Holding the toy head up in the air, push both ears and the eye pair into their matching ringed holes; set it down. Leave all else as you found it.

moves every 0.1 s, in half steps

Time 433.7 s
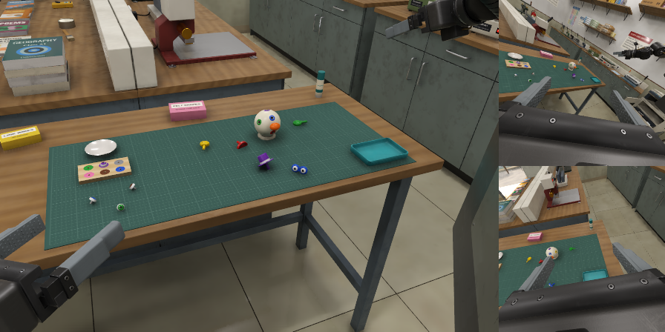C534 R586550461469550581592494539110e667504386 L455571328537507593590475466110e459584211

hold
R499500502
R495502507
R488506519498500499500
R480510533496500498500
R471514544494498498500e472512556
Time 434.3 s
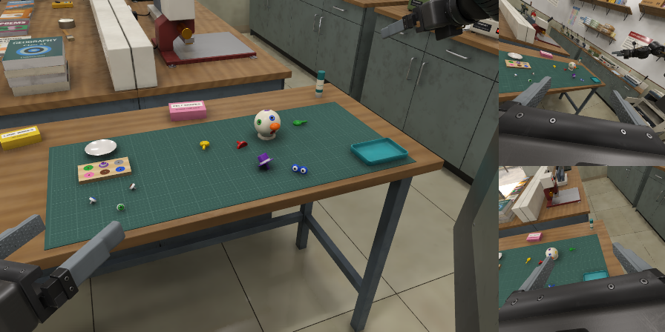C534 R584551464469551580592494539110e665504391 L455571328537507593590475466110e459584211

R461520553493498497500e465518568
R451526560492498499500e452522580 L500500500
R440534566490500498500e439524589
R429544566488500497500e428530594
R420554562486498496500e418534594
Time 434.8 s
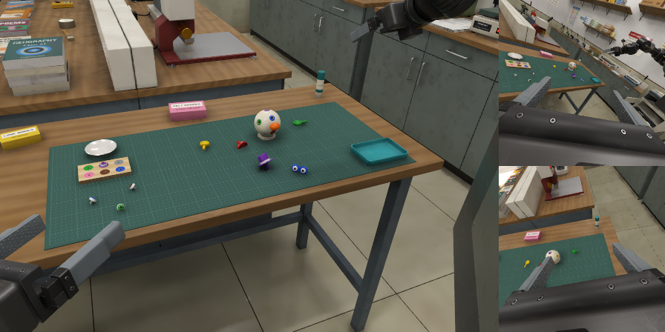C534 R570559480469558575591496541110e652510411 L455571328537507593590475466110e459584211

R412564556484498496500e410542590
R406572550483498495500e398550590
R400580538481500494500
R398588527479500493500
R401592513480498492500
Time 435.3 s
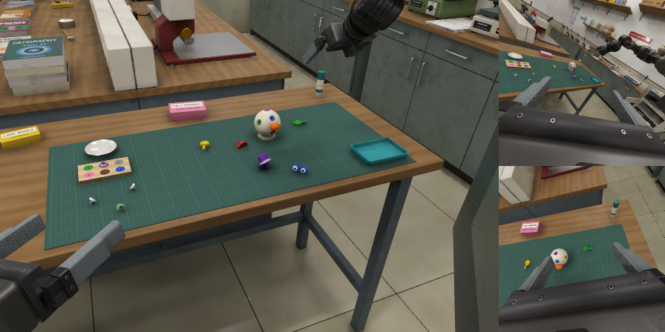C534 R546578491471571564590499543110e626522433 L455571328537507593590474466110e459584211

R409592501480498492500
R415588491482500492500
R420584484482500492500
R432574480483500493500
R443564476485498494500
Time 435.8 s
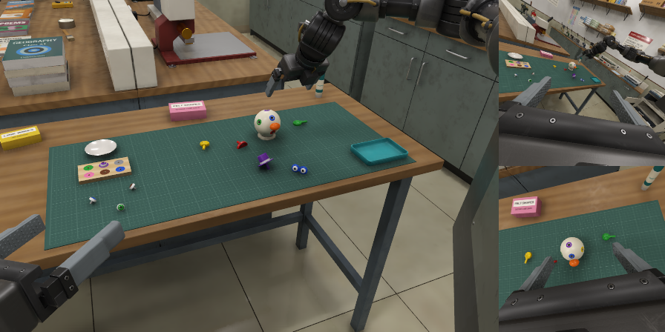C534 R526598490475582552590500544110e601536441 L455571328537507593590474466110e459584211

R457550478489500495500
R471536481493500497500
R483522489494500498500
R493510495
hold
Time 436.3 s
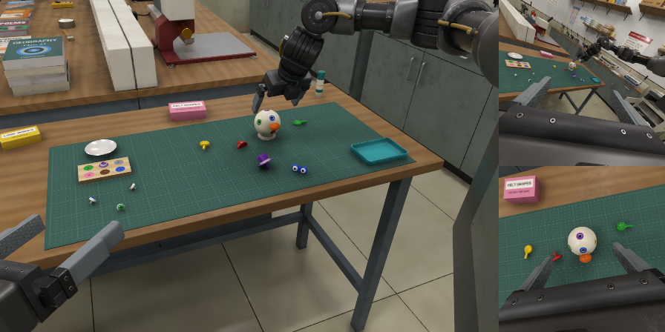C534 R518608486478587545590500544110e592541442 L455571328537507593590474466110e459584211

hold
hold
R498512506
R495526513
R492544520
R489550526502500501500
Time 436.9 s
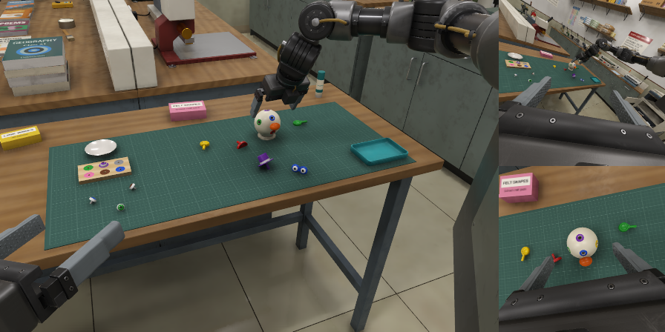C534 R516613488478587544590500544110e590543441 L455571328537507593590475466110e459584211

R489552526
R488546523
R490536518
R492528514
R495518511
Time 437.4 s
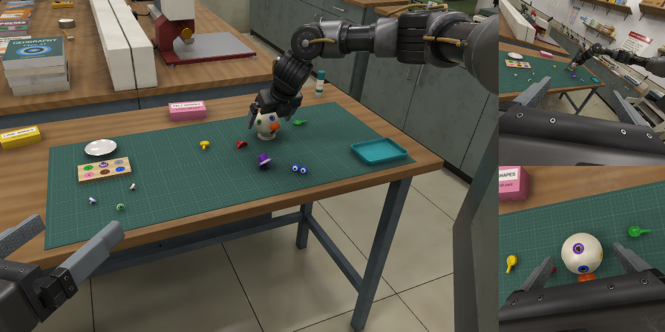C534 R514624494478586545590500544110e585548441 L455571328537507593590474466110e459584211

R498512506
hold
hold
hold
R500500500500500500460
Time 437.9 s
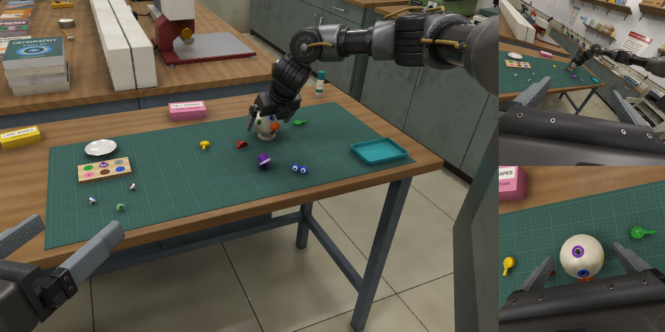C534 R514626494478586545590500544110e585549440 L455571328537507593590474466110e459584211

R500500500500500500460
R500500500500500500460
R500498500500500500460
R500498500500500500460
R500498500500500500490
R500500500500500500490
R500500500500500500490
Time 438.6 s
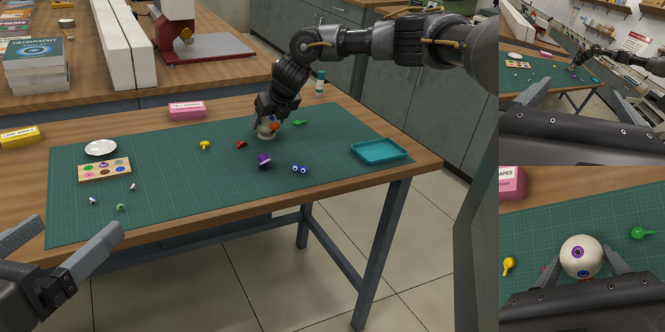C534 R513626494478586545590500544074e584549440 L455571328537507593590474466110e459584211

hold
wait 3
R501484498 L501500507502502505488
R501464498 L503500514506506511500
R500442500 L504500521509508519500
R498430495500498500500 L506500528512510524500
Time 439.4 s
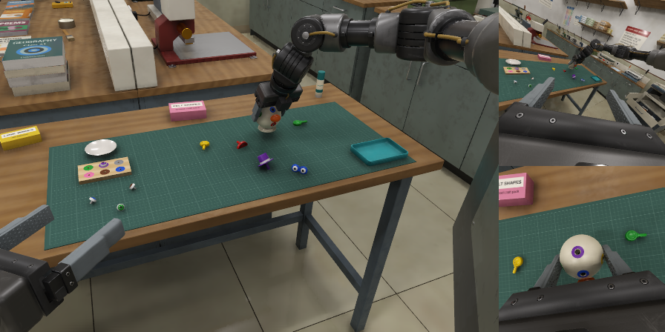C534 R514618494478586545590500544074e585546441 L455571331540506591591485461098e458583213

R490422476497492501500 L507500535516512528500
R482424454495484502500 L508500538517514531500
R473440430492476503500 L507500540517514533500
R466456414490472504500 L507500540517516533500
R466470406489468506500 L507502540517516533500
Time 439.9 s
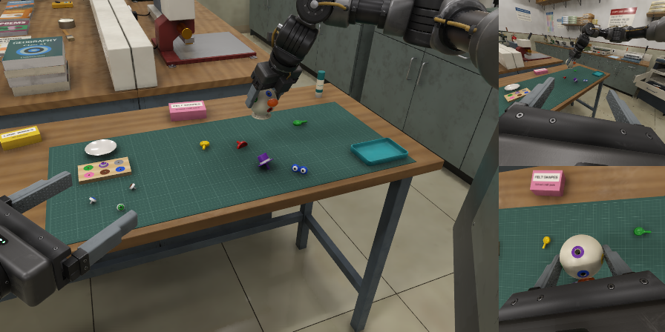C534 R508602479468588536580505559074e589540442 L457571341551505586585517449098e453578224

R465474403489466506500 L507502540518514534500
R465478401489466506500 L507502540518514534500
R464478400487466505500 L507502540517514533500
R464478398487466505500 L507502540517514533500
R464478398487466505500 L507502540517514533500
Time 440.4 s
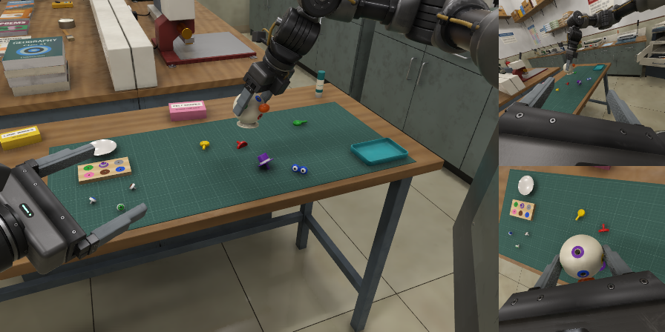C534 R499597454456588516560515579074e590539442 L459572351559508580568548445098e449569237

R464476398488466508500 L505502541518514534500e481444546
R466476399488468508500 L505502539517514533500e480436542
R466476399489468506500 L505502539517514533500e486436544
R467476397489466506500 L507502540517514533500e489436547
R466476399489466506500 L506504542518514534500e493434547
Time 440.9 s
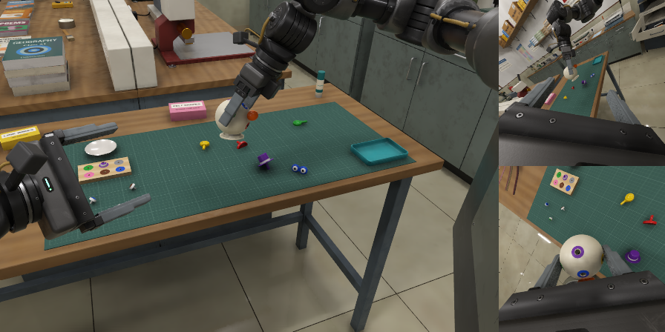C534 R491591429449586495534526590074e585540442 L461572362566515574543573447098e445554249

R466476399487466505500 L505504539518514534500e497436549
R468474400489466506500 L505502539517514533500e504442552
R468474400489466506500 L507504540517514533500e509446556
R471476403489468506500e458496498 L510506543517514533500
R472476410489470506500e462492497 L516506546516512530500
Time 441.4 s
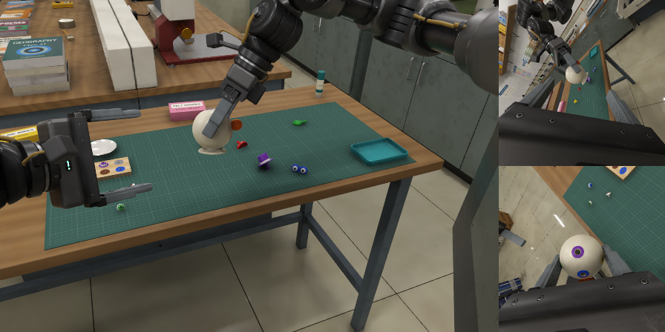C534 R483585407449582474508535593074e575541441 L462574371570523568515588455098e447540263

R478480424491474505500e465496496 L526510548510508522500
R481484436492478503500 L536514548507506514500
R488488452495484502500 L534514538e520496541
R490492466497490503500 L528510527
R495494481497494501500 L514504512
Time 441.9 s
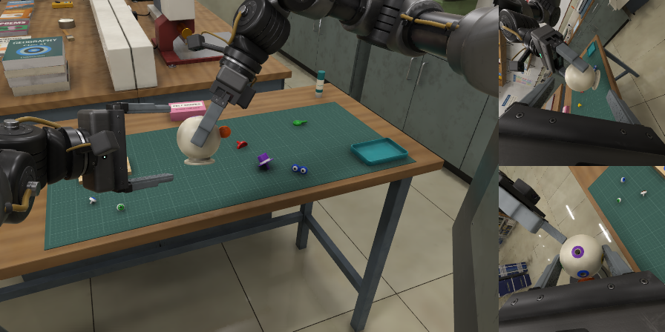C534 R479581391452579461491540591074e567541440 L470577382570527566503591460098e452538274

hold
hold
hold
L510502508
L519506517
L530510526500498500500
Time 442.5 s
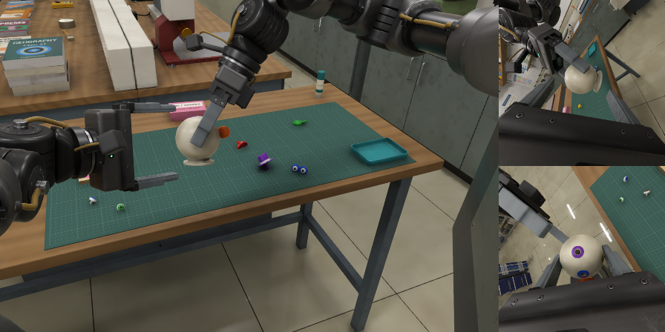C534 R479581391453579460490541591074e566541440 L471577383570527566503591460098e453539276

L533512529e519504527
R500500500 L535512530e522504531
L532512528e522506531
L525510523
L519508517
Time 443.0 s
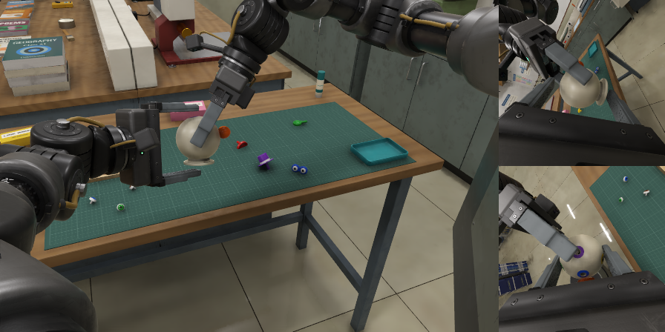C534 R479581391453579460490541591074e566541440 L480580391569527567503591460098e458540283

L511504511
L507502505
L504500502
L502500501
hold
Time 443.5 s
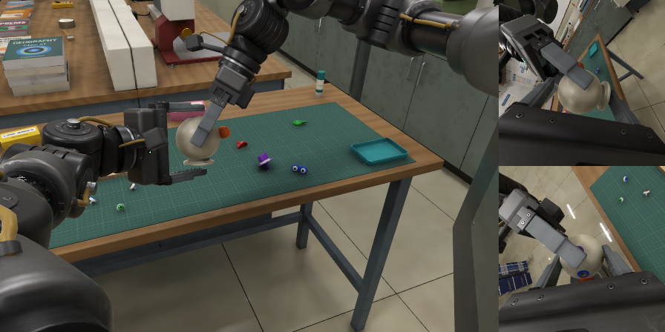C534 R479581391453579460490540591074e566541440 L481581393569527567504591460098e459541285

L500500500501500498460
L500500500501500498460
L501500498500500500460
L501498498499500502460
L501500498500500500490
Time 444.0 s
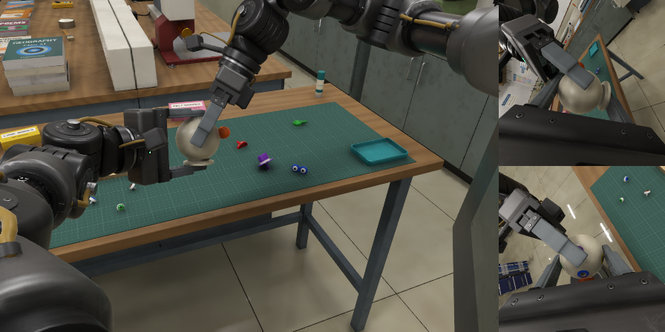C534 R479581391453578460490541591074e566541440 L481581393569527567504591460080e459541285

L500500500500500500490
L500500500500500500490
hold
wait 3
R500500500500500500516
hold
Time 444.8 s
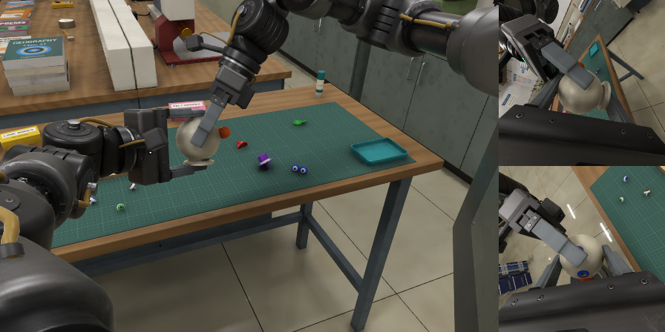C534 R479581391453579460490541591080e566541440 L481581393569526567504591460080e460542285

hold
hold
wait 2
R508484506
R519468517
R531448530502502501500e539458510 L501498498
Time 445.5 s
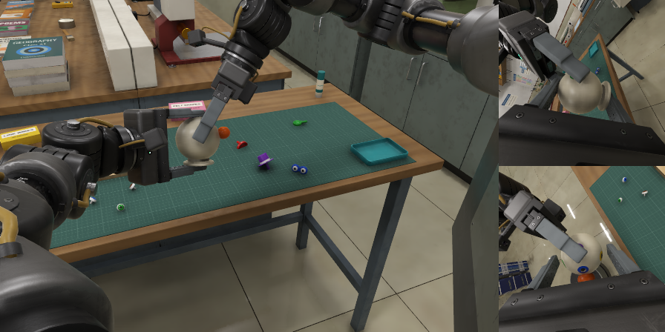C534 R480578393453579460490541591090e568540441 L481581393569526567504591460080e460541285

R536442543503506499500e544452510
R526466563504518495500e539454510
R508500579504532491500e528472505
R491528583506538490500
R483542577507538488460
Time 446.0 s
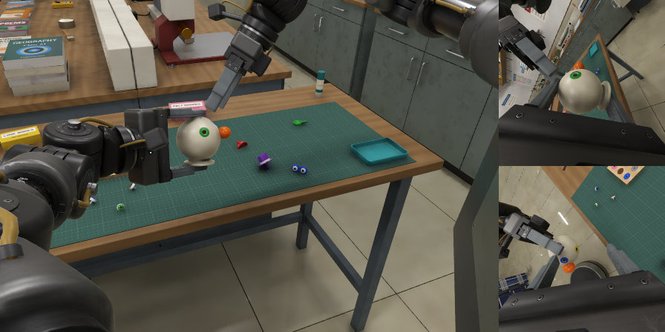C534 R485573409450582472509537592090e576531442 L482581393569526567504591460080e459541285

R482550575509540489460e485502500
R483548573509540489460e481502499
R483548573509540489500e477502497
R483548571509538489469e471504497
R483548573509538489500e469498496
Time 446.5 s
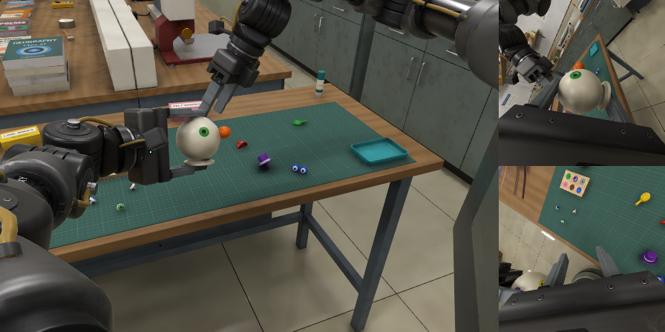C534 R481586428454588494544529585046e571532442 L482581393569526567504591460080e459541285

R483548573509540489500e466500494
R483548573511540489500
R483548571511540489500
R485548572509540489500
R485550572509540489500
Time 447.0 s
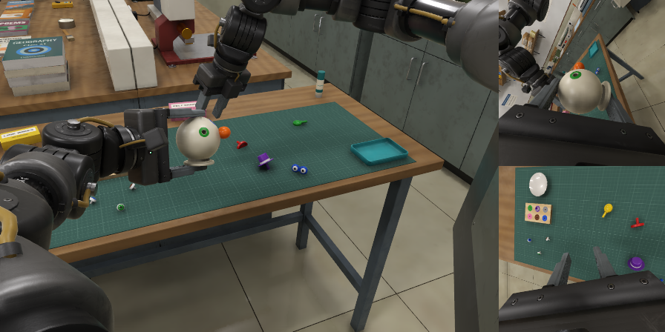C534 R477597445463592513570518569043e561533440 L481581393569526567504591460080e459541285

R485548572509538489500
R485548572511540489500
R486548570511540489500
R486550570509540489500
R487556568508536490500
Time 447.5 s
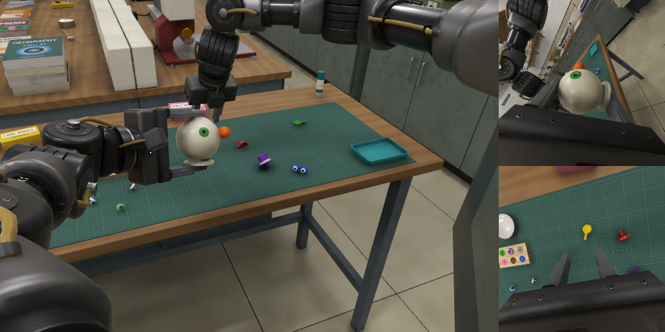C534 R473610465482593531592505538043e544537433 L481581393569527567504591460080e459541285

R486566564508532490500
R490570550507522494500
R491564531
R497554518503504499500
R495540511
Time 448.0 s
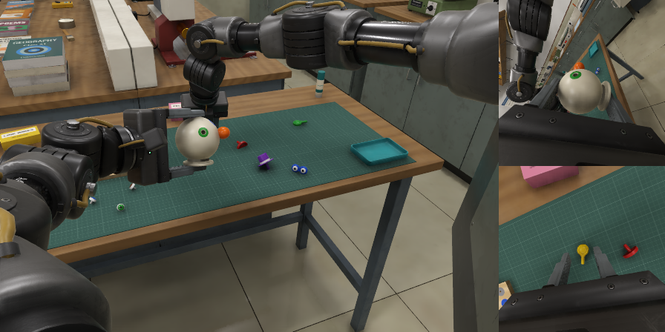C534 R471626477492593536597500522043e527545422 L481581393569526567504591460080e459541285

R496522505
R497508501
hold
hold
hold
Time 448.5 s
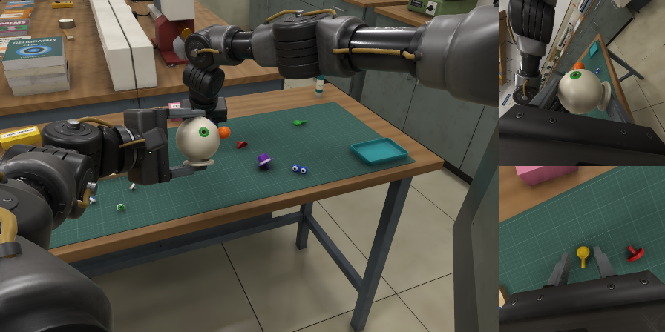C534 R471629478492593537597500522043e524547419 L481581393569526567504591460080e459541285

R500502500
R500506500
R501510503
R500510504
R500510504
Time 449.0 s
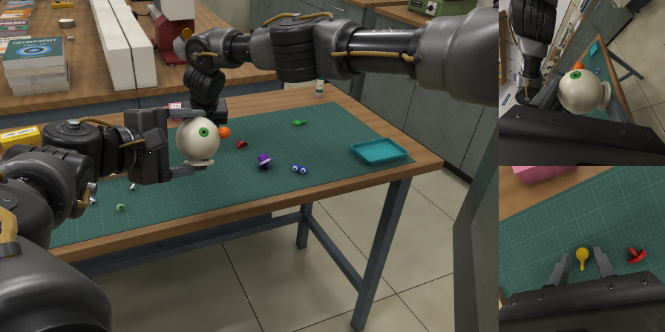C534 R471631478492593537598499522043e522549417 L481581393569526567504591460080e459541285

R499510502
R501514503
R499514502
R498508506499498502500
R496504505e493508486
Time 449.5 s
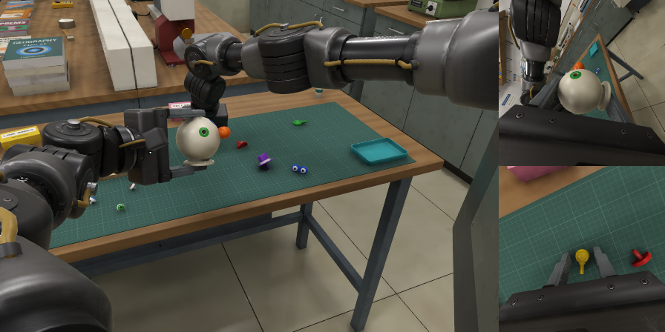C534 R470634479491593537597500523043e518551413 L481581393569526567504591460080e459542285

R500504504500500500500e495504491
R500500500500500500500e502500501 L500500500
Re503504503
hold
hold
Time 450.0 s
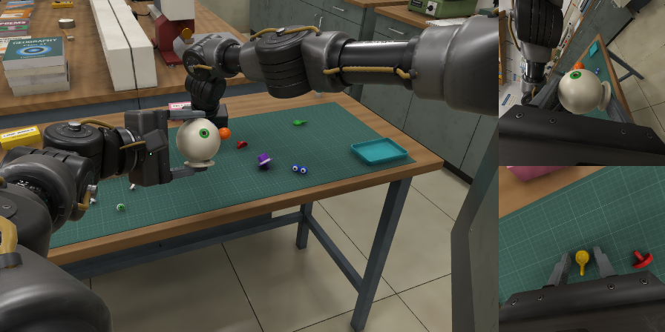C534 R470634479491593536597501523043e518552412 L482581393569526567504591460080e459542284

hold
hold
hold
R499498502501500498460
R499498502501500498460e503498503
R498500499500500500460e505498504
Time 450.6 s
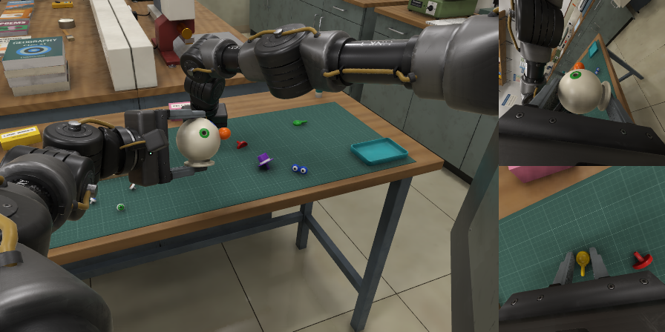C534 R470634480492593537597500523026e518552412 L482581393569526567504591460080e459542284

R503502499500502500470
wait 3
L500500500
hold
hold
R501486498e517486522 L498500504497496497500
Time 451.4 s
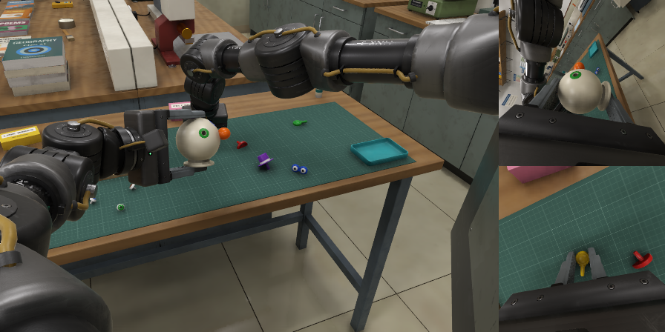C534 R470634480491593537597500522025e518552412 L481581393569526567504591460080e459542284

R501468498e532470542 L496502509495492491500
R500442500 L494504515492488484500
R502432494497498501500 L492506518489484480500
R499424476494498508500 L488504519488480478500
R499424456490500518500 L485506520487478475500
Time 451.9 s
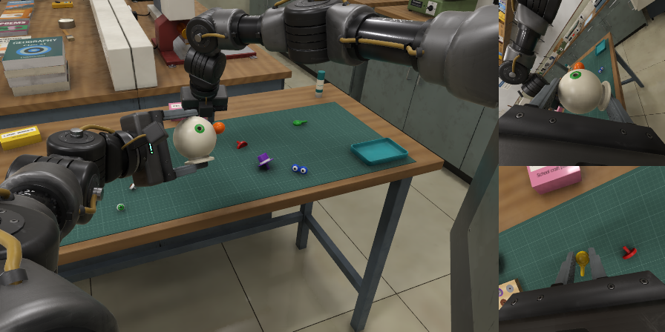C534 R470619477488593535597504523025e529542424 L479583397564522574524585453080e460546285

R499432439487500525500 L486506522487478473500
R500444428484498528500 L487508525487478473500
R497454423483498530500 L487508527486476472500
R496458420483498530500 L486508524486476472500
R496460420483498530500 L484508522487478475500
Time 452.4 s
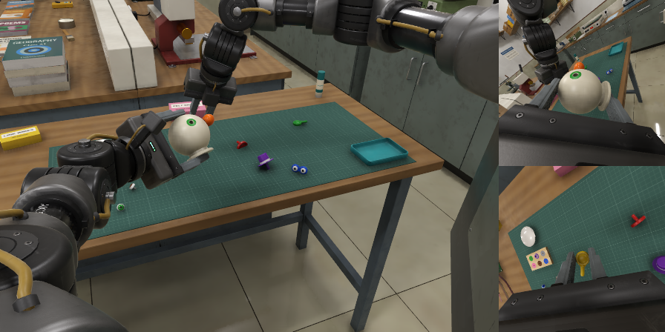C534 R470606461467591525593528522025e553538437 L476585403554518582550571451080e462552285

R499458419483498530500 L485508520486480477500
R498460421483498530500 L488506519487482479500
R498460421483496530500e558516511 L491506516491484481500
R496460420483496530500 L493504512493488486500
R494464422484498528500 L494504508496492490500
